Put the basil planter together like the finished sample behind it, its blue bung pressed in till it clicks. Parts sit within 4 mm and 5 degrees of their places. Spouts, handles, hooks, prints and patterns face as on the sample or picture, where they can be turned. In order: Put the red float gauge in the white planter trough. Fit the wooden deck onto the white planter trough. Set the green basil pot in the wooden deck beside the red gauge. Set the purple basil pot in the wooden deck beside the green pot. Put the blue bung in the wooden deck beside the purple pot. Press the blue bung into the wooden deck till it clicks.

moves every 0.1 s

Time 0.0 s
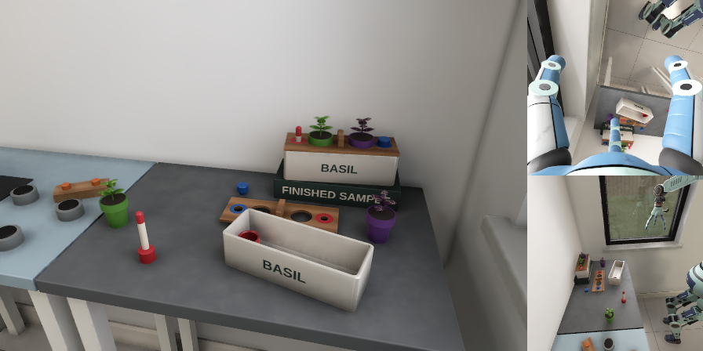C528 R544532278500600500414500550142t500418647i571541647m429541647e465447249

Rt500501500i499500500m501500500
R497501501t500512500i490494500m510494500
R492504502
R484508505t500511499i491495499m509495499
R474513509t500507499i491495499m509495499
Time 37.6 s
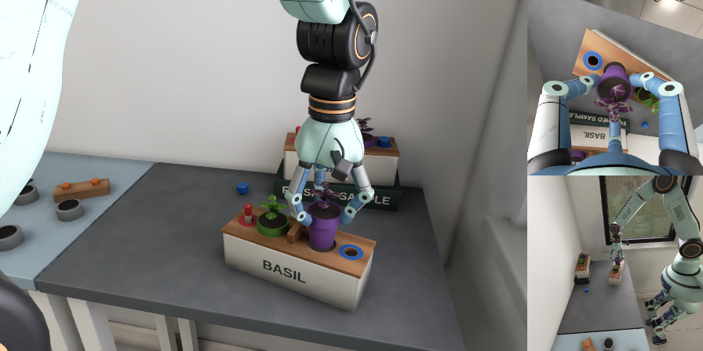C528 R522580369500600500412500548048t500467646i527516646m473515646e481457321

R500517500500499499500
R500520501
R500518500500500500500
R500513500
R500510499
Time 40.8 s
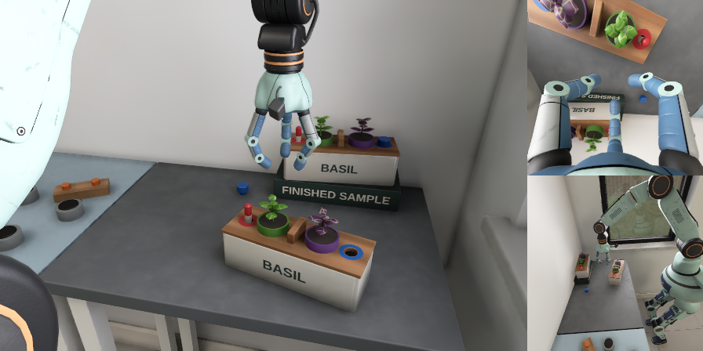C528 R507572400501600499423501564044t500469646i526515646m475515646e476463333

R479521544501508501500
R479521543501508500500t500499501i502501501
R478522543501508500500
R479523543501507500500
R479525542501507500500
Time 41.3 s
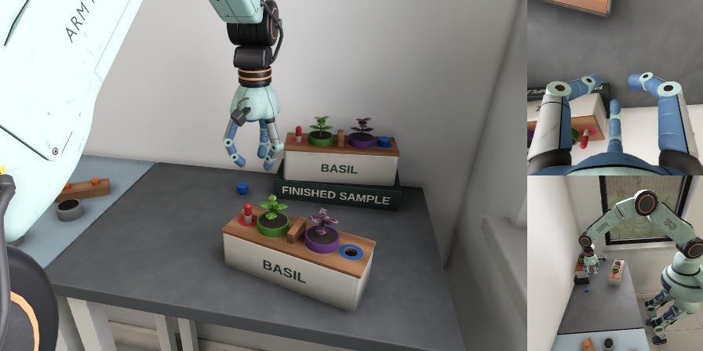C528 R495584424500600499433501574045t500469647i527515646m474515647e474480350

R481527538501507500500
R484528532501506501500
R489526523501504501500
R494522514501503500500
R497517508
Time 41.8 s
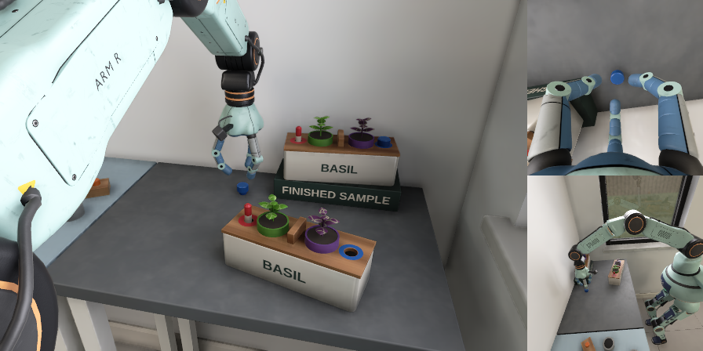C528 R488598439500600499441501581045t500469647i527515646m474515647e472499362

R499511503
R499508501
R500504500
R500501500
hold
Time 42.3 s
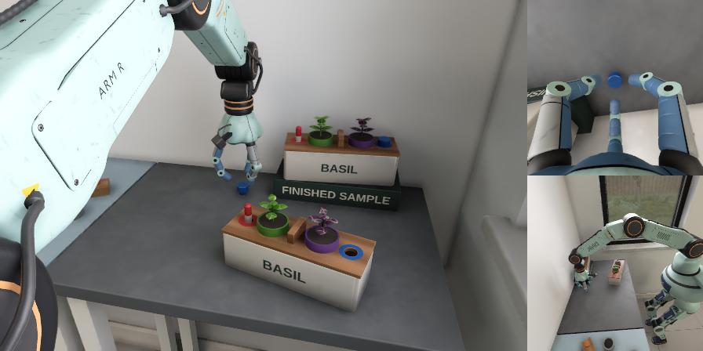C528 R487602440500600500441500581045t500469647i527515646m474515647e472501363

R500500500
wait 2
R500504500t500503499i498499499m503498499
R500508500t500507498i493496498m508495497
R500512500t500502499i498499499m503498499
R500514500t500505498i493496498m507496497
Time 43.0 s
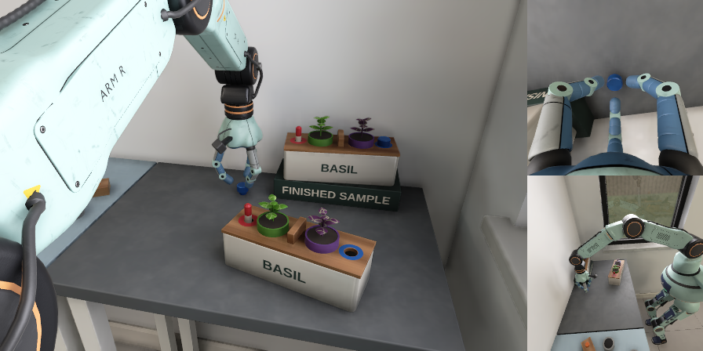C528 R487605440500600500441500581035t500474646i523513645m479512645e472503364

R500511500t500500501i500500501m500500501
R500507500t500504499i495497499m505497499
R500504500t500501502i499500502m500500502
R500503500t500503501i498499501m501499501
Rt500502501i498499501m501499501
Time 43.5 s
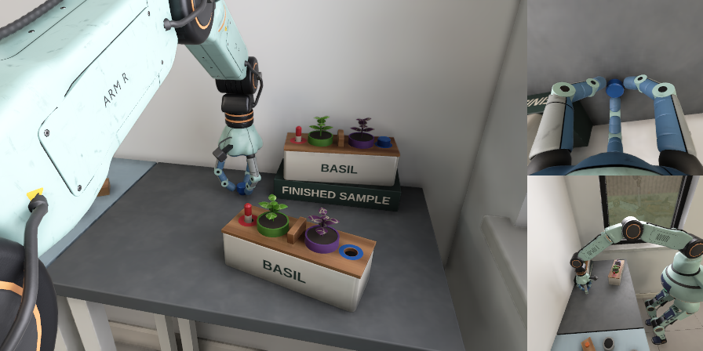C528 R487609440500600500441500581030t500476646i520511646m481511646e472505365

Rt500505500i497498500m503498500
Rt500505500i496498500m503498500
Rt500505500i496498500m503498500
Rt500502499i498499499m502499499
Rt500506497i492495496m508496496
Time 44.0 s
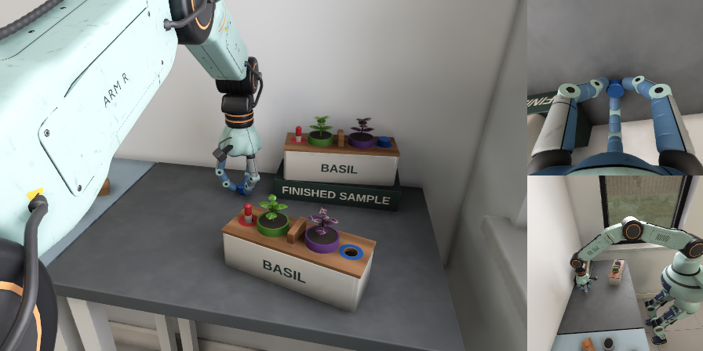C528 R487609440500600500441500581024t500481647i517510647m483510647e472505365

R500500500t500510495i487492493m513492493
R500495500t500511494i486491492m514492492
R501488498t500511495
R505478491500499500500
R510471483500497500500
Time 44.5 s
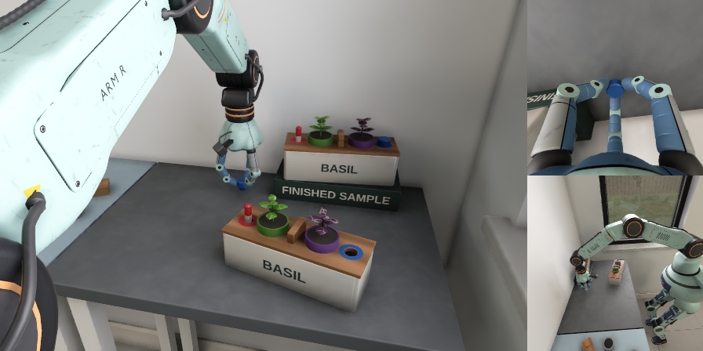C528 R488604438500600500441500580021t500481646i516509646m485509645e473501363

R516468474500495500500m513493494
R520468467500495500500
R522469464500494500500
R523471463499493500500
R524472461499493500500
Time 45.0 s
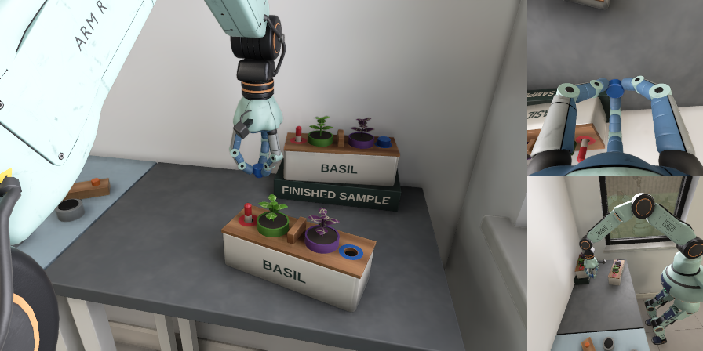C528 R499587421500600501432499574021t500481646i516509646m485509646e476479349

R523474461499494500500
R523473461499494500500
R523473462499494500500
R524473462499493500500
R524473462499493500500
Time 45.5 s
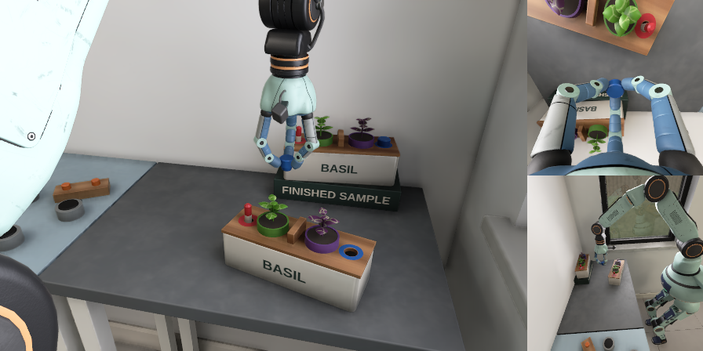C528 R511572400500600501424499565021t500481646i516509646m485509646e478464333

R523473461499494500500
R523474462499494499500
R524475461499493499500
R524480461499493500500
R524491461499494500500
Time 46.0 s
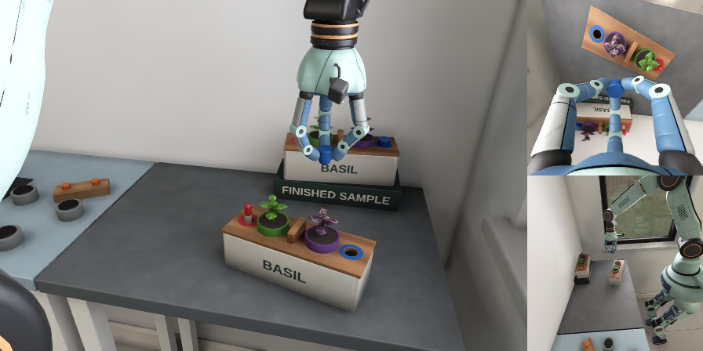C528 R524558378500600501416500554021t500481646i516509646m485509646e478454317

R524505461499494500500
R518524471500495500500
R511540482500497500500
R506547491499498499500
R503545497m512492493
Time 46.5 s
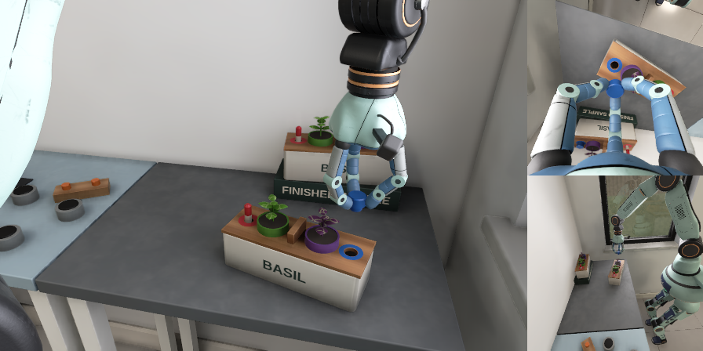C528 R533573364500600500412499548021t500481646i516509646m485509646e483456317

R500536499
R500527500
R500518500
R500512500
R500506500
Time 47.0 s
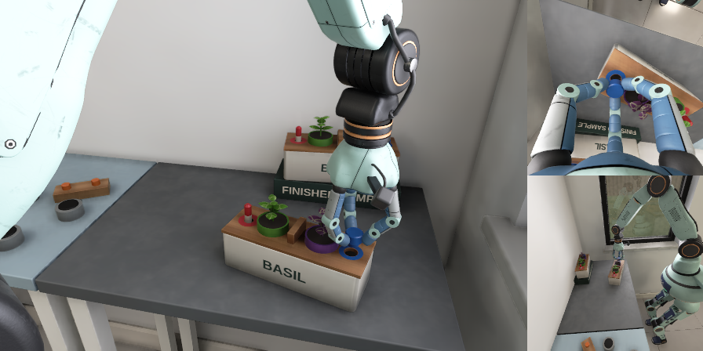C528 R533586364500600500412500548021t500481646i516509646m485509646e489461322

R500503500
hold
hold
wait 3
R499504500
R499508500
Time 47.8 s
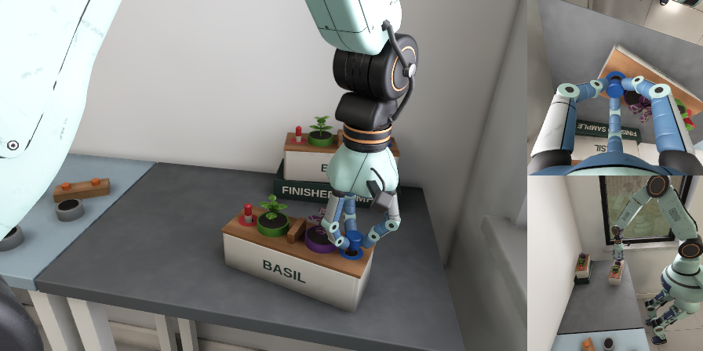C528 R533588364500600500412500548021t500481646i516509646m484509646e489462323

R499510500
R500509500
R500506500
R500505500
R500505500
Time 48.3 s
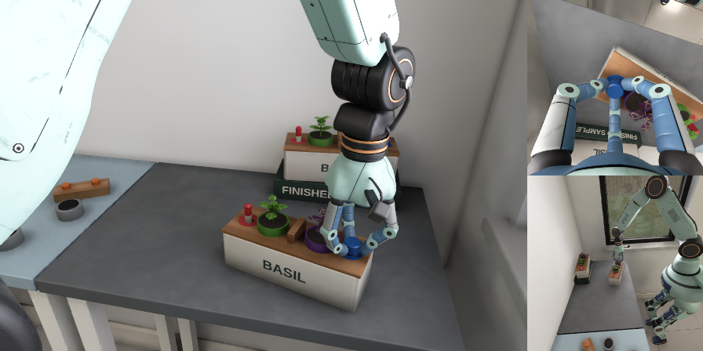C528 R533591364500600500412500548021t500481646i516509645m485508645e490463324

hold
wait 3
R500502500t500519490i478487486m522488487
R500500500
R500500500t500506497i492495496m508496496
R499500500t500498500i501500500m499500500
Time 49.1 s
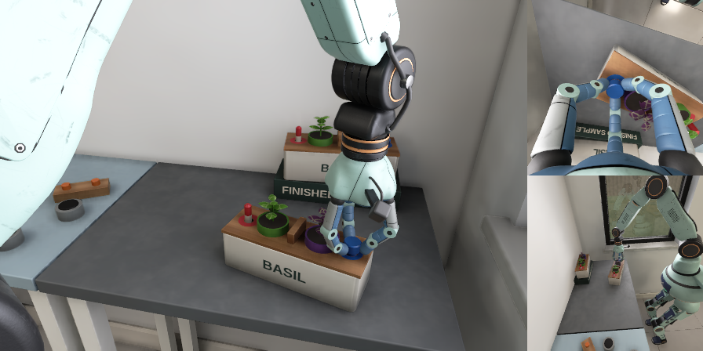C528 R533590364500600500412500548020t500482646i516509645m485509645e490463324

Rt500496500i503502500m497501500
R500500500i503502500m497502500
Rt500498500
R500499500t500498500
R500496500i501501501m498501501
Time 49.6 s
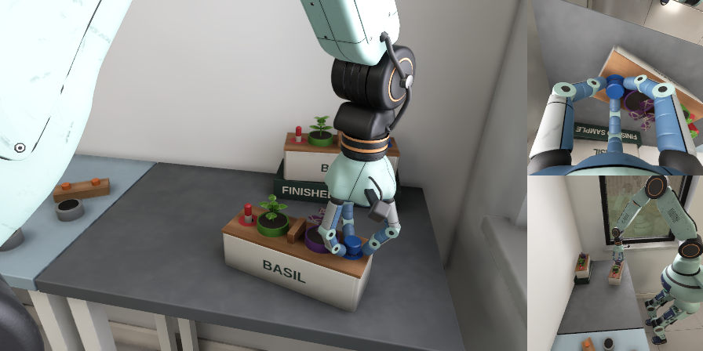C528 R532590364500600500412500548029t500477646i520511645m481511645e490463324

R500492500t500503500i498499501m502499501
R500488500t500503501m502499501
R500487499t500503501i497498501
R500490499t500504500i496498500m503498500
R500493500t500505500i496497500m504498500
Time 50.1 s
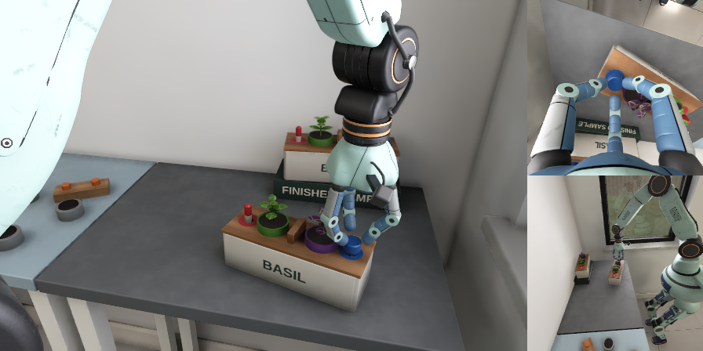C528 R532585364500600500412500548023t500480647i517510647m483510646e488460322

Rt500505500i495497500
R501499500t500505500i496497500m504498500
Rt500505500i495497500m504498500
R500500500t500505500i495497500m504498500
R500501500t500505500i495497500m504498500
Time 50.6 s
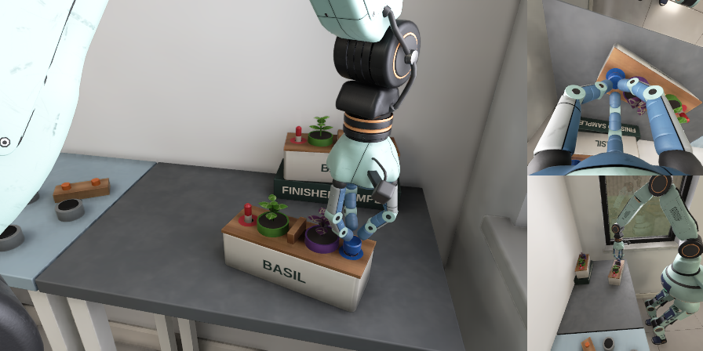C528 R533584364500600500412500548009t500488647i511506647m489507646e487460321

R500503500t500505500i495497500m504498500
R500503500t500505500i495497499m504498500
R500503500t500505500i495498499m504498500
Ri496498499m504497500
R500501500t500503499i497498498m502498499
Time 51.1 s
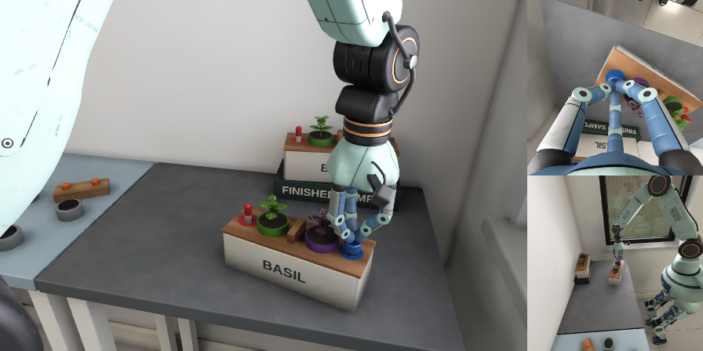C528 R533585364500600500412500548000t500493648i507505648m492505647e488460322

Rt500506497i493495496m506496497
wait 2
R500503500
R500505500
R500507500
R500510500t500517490i479487485m520488486
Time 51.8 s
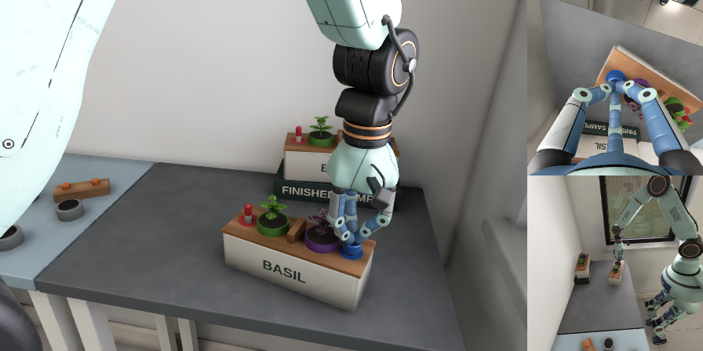C528 R533586364500600500412500548000t500494647i506504647m493504647e489461322

R500512500t500528480i467480469m532481470
R500513499t500534473i461477458m538478459
R500515500t500533474m537478460
R500516500t500532475i462477460
R499514500m536478461
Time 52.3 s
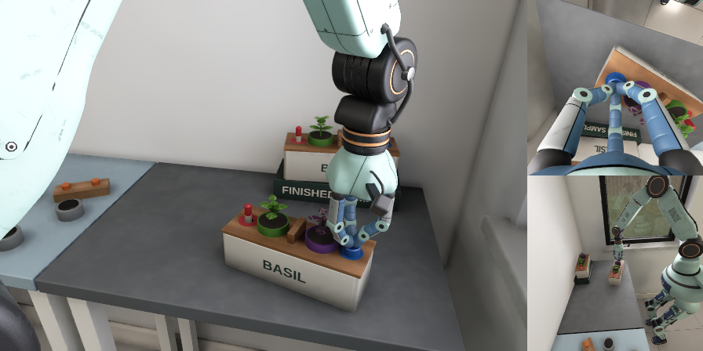C528 R533588364501600500412500548000t500496646i504504646m495504646e489462323

hold
R500515500
hold
hold
R500509500
R500503500
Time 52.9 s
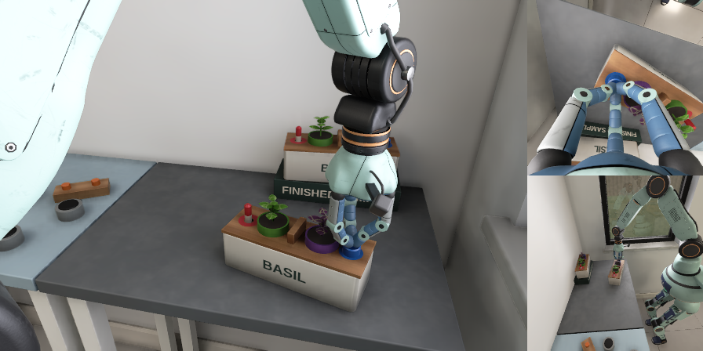C528 R533588364501600500412500548000t500496646i504504646m495504646e489462323

R500494500
R500482500t500531476i463477461m536479462
R500467500t500520484i473483474m526484475
R500460500t500506494i489492491m511493491
R500462500t500482500i514506500m487507500
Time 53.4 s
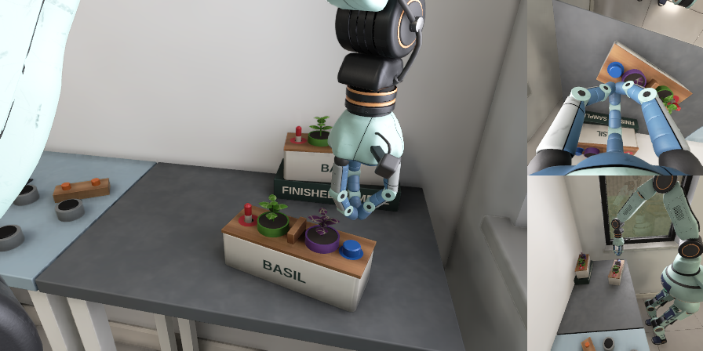C528 R533574364501600500412500548000t500493645i505503646m494503645e484457318

R500470500500500500500t500470501i526514501m475515501
R500479500t500465502i534520502m466521502
R500487500t500461501i538522501m462522501
R500493500t500460500i537522500m463521500
R500496500t500462500i534520499m467519500
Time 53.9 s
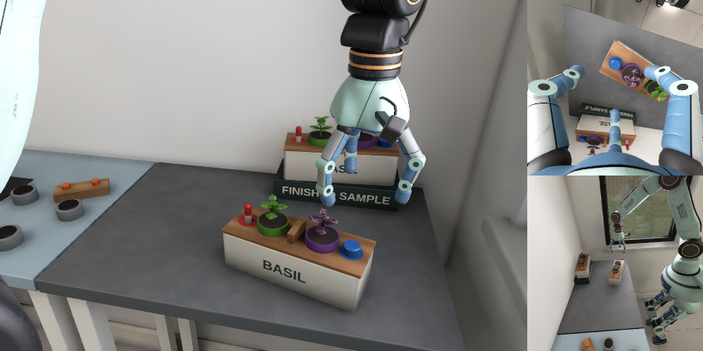C528 R533565364501600500412500548108t500437648i553531648m447531648e480453314

Rt500476499i524514498m477513499
Rt500489499i513507498
Rt500495499
hold
hold
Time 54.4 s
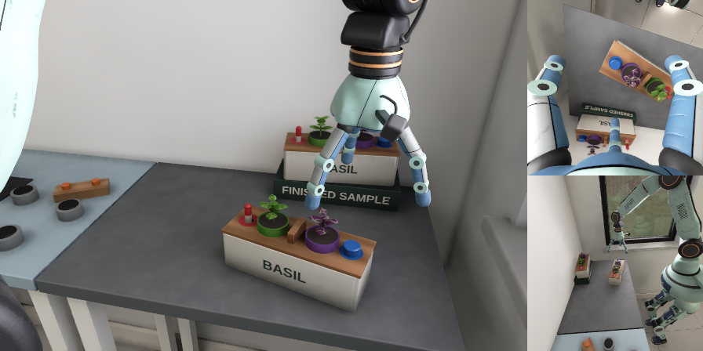C528 R533564364501600500412500548142t500418647i571541646m430540647e480453313

hold
hold
hold
hold
hold
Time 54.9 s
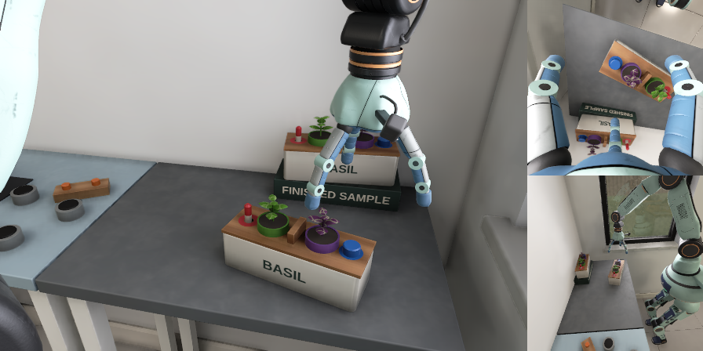C528 R533565364500600500412500548142t500417647i571541646m430541647e480453313

hold
hold
hold
hold
hold
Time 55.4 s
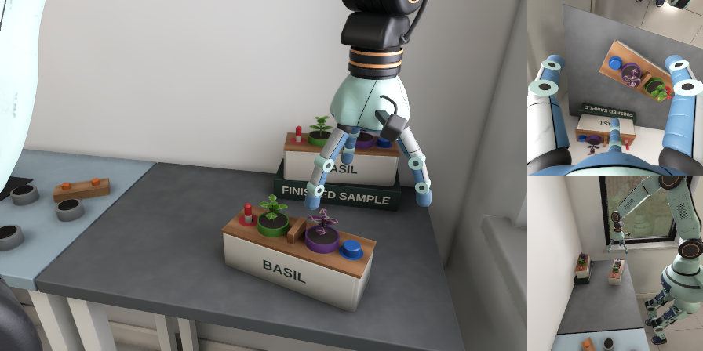C528 R533565364500600500412500548142t500417647i571541646m430541647e480453313

done
